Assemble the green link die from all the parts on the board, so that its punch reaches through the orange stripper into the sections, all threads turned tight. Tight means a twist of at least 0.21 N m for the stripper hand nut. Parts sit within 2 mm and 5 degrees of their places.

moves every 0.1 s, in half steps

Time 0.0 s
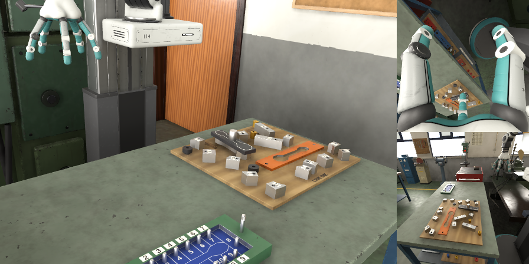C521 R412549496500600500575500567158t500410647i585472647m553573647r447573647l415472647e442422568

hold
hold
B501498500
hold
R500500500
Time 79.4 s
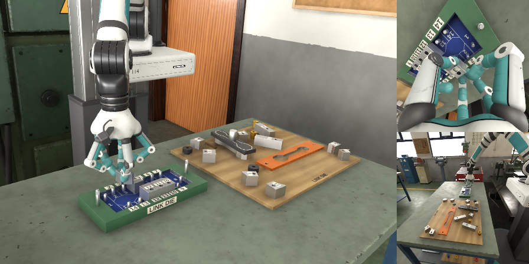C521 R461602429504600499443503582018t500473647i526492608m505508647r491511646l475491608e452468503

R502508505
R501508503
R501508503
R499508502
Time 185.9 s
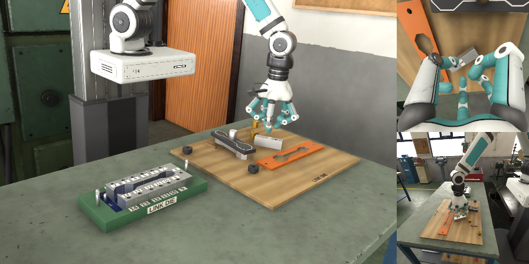C521 R563600511499600500536500593038t500473647i526492608m516522646r485521647l475491608e498464541

R499522502
R496510500
hold
hold
hold
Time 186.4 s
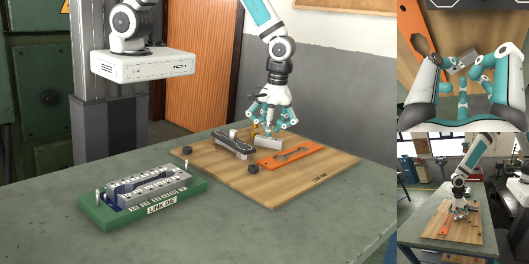C521 R563602511500600500536500593038t500473647i526492608m516522646r485521647l475491608e499466540

hold
hold
R496498498
hold
R496498498
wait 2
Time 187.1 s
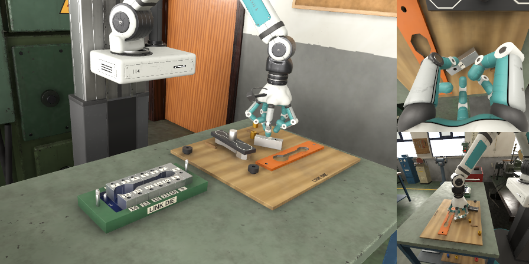C521 R563602510500600500536500593038t500473647i526492608m516522646r485521647l475491608e499466540

R497506501
R497516501
R499522502
R497526501
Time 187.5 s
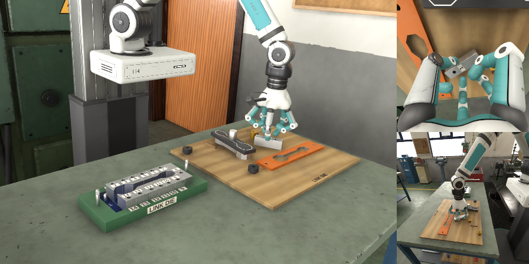C521 R563606511500600500536500593038t500473647i526492608m516522646r485521647l475491608e501467539

R497522501
R498516499
hold
hold
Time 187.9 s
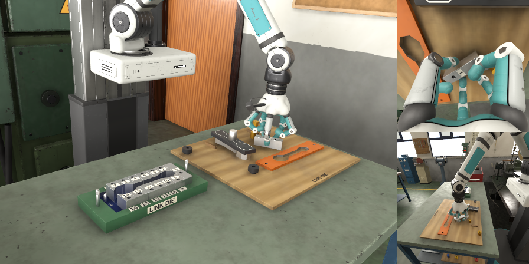C521 R563610511500600500536500593038t500473647i526492608m516522646r485521647l475491608e503469538

hold
hold
Rt500509500m495494500r505493500
hold
Rt500507500m495494500
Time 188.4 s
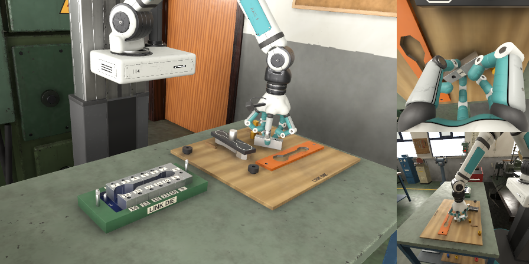C521 R563610510500600500536500593026t500480647i526492608m513517647r488517647l475491608e503469538

Rt500504500
Rt500505499m498497500r502497498
Rt500507498m497495499r503495497
Rt500508496m497493498r504494496
Rt500508495m496492497r504492495
Rt500508494m496491495r505491494
Rt500509493m496490494r505490494
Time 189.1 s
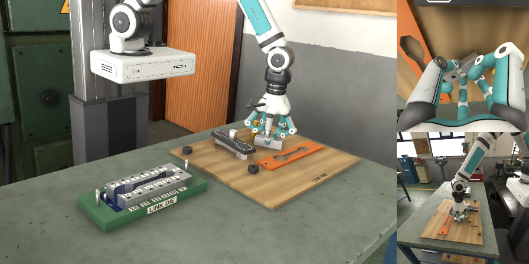C521 R563610511500600500536500593022t500480647i526492608m511515647r489515646l475491608e503469538

hold
hold
R496486498
R496474498
R492454494500502500500
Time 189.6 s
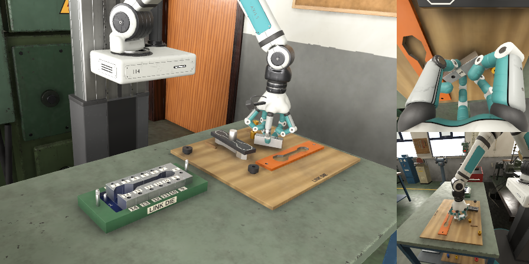C521 R563608510500600500536500593021t500479646i526492608m511514646r490514646l475491608e502468539

R480436485500508500500
R460430466499522497500
R440438447500538500500
R424454432500556500500
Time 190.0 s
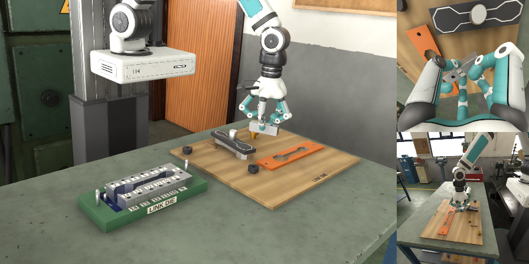C521 R555595503500600500551500586021t500479646i526492608m511514646r490514646l475491608e491460539

R417470424500572500500
R415482424500586500500
R417490424499592502500
R419494425499596502500
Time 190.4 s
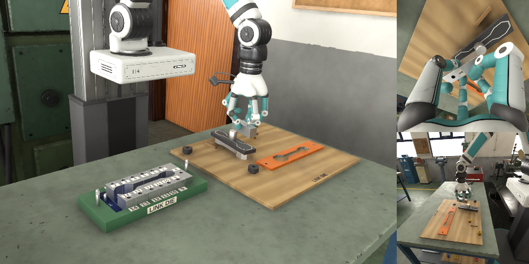C521 R537591486501600500592499540021t500479646i526492608m511514646r490514646l475491608e481457534

R420496428500596500500
R420496428500596500500
R420496428499596502500
R420496428499598502500
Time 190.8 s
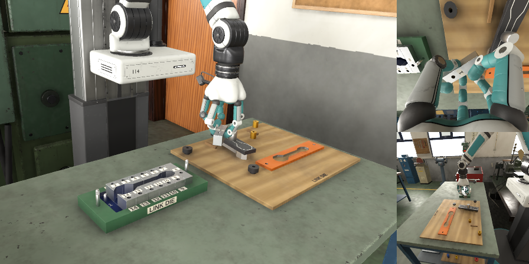C521 R520591470500600500594500467021t500479646i526492608m511514646r490514646l475491608e474457528

R420496428500598500500
R420496428500596500500
R420496428499596502500
R418496427499596502500
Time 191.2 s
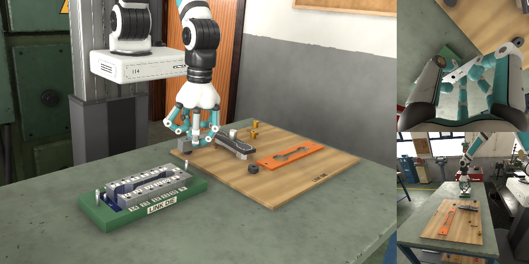C521 R502591454500600500547500412021t500479646i526492608m511514646r490514646l475491608e468459520

R418496427499596502500
R419494425500598500500
R417496424500596500500
R415498423497588501500
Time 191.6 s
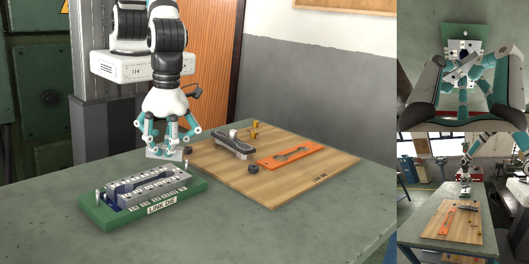C521 R484591437501600501475501403021t500479646i526492608m511514646r490514646l475491608e461463512

R413500423499578502500
R417506424499562502500
R421512428499548502500
R435520443498532499500
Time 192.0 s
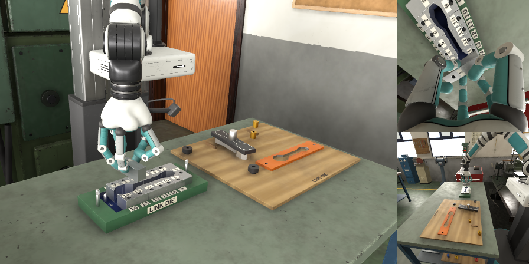C521 R465593420500600501431501427021t500479646i526492608m511514646r490514646l475491608e454471501

R452526459498518499500
R474524478
R492516492
R499506502497500501500
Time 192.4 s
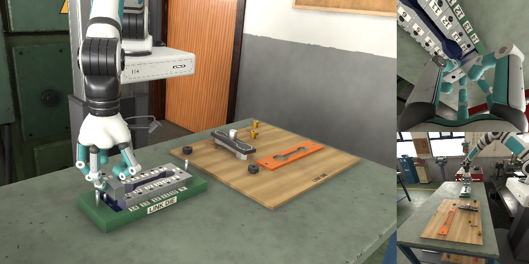C521 R459599413500600501426501433021t500479646i526492608m511514646r490514646l475491608e451477496

hold
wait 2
R499496502
hold
R501496503
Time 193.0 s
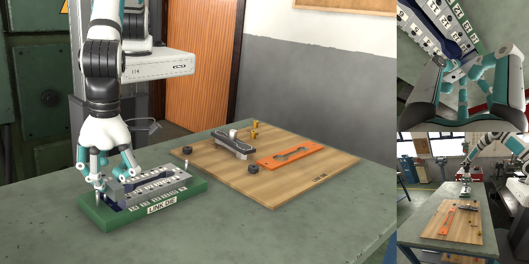C521 R459600413500600500426500433021t500479646i526492608m511514646r490514646l475491608e451477496

hold
hold
R500494504
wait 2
R499498502
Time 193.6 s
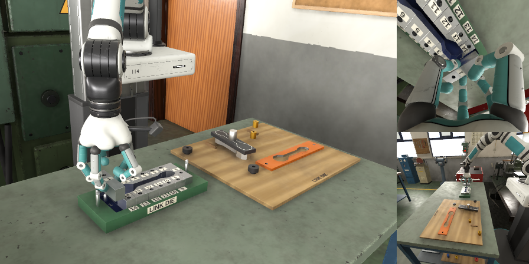C521 R459599413500600500426500433021t500479646i526492608m511514646r490514646l475491608e451477496

R500500500498500499500
R500502500
R499504502
R500506504
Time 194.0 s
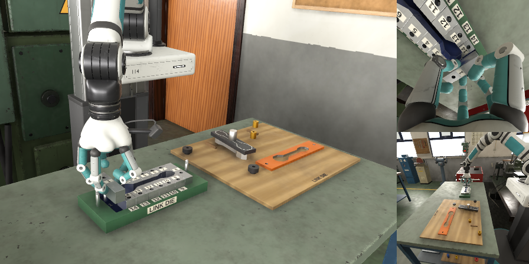C521 R459601413500600499426500433021t500479646i526492608m511514646r490514646l475491608e451477495

R502506505
R502506505
R501506503
R501506503
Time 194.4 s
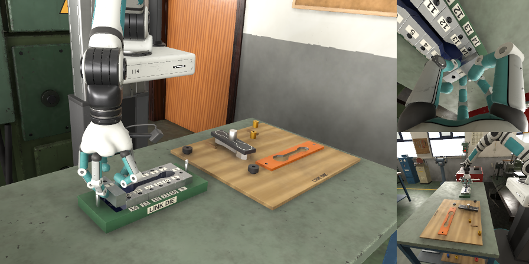C521 R459604413500600499426500433021t500479646i526492608m511514646r490514646l475491608e452478495

R501506503
R499504502
R499504502
R498504504
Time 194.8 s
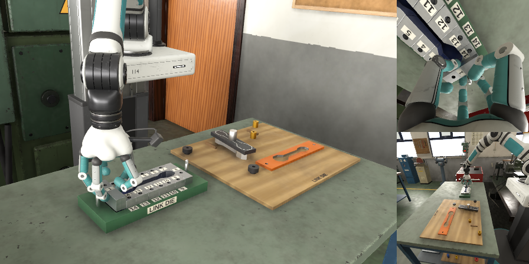C521 R459606413500600499426500433021t500479646i526492608m511514646r490514646l475491608e452479494

R500504504
R501504503
R499506502
R498504504
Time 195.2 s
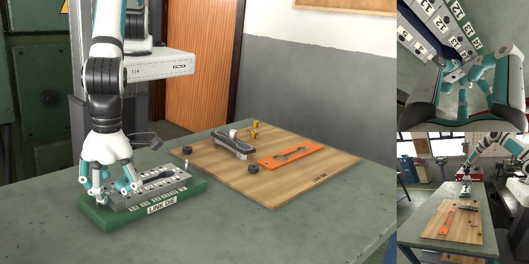C521 R459608413500600499426500433021t500479646i526492608m511514646r490514646l475491608e452481493

hold
hold
hold
Rt500497501m505506500r495506499
Rt500495502
